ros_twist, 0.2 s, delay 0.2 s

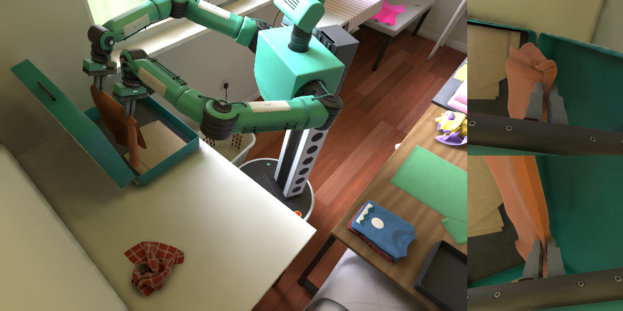R 802 -209 1136, 33 15 -93, 84 40 36, 7. L 717 -37 1133, 32 14 -94, 85 39 35, 7. Base. Camera 690 846 1896, -27 -58 -77, -93 37 5

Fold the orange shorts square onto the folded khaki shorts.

right_twist: {linear: {x: 0.020, y: 0.012, z: -0.001}, angular: {x: 0.01, y: -0.05, z: 0.00}}
right_gripper: {position: 0.006}
left_twist: {linear: {x: 0.022, y: 0.010, z: 0.002}, angular: {x: 0.01, y: -0.01, z: 0.00}}
left_gripper: {position: 0.005}
cmd_vel: {linear: {x: 0.000, y: 0.000}, angular: {z: 0.00}}
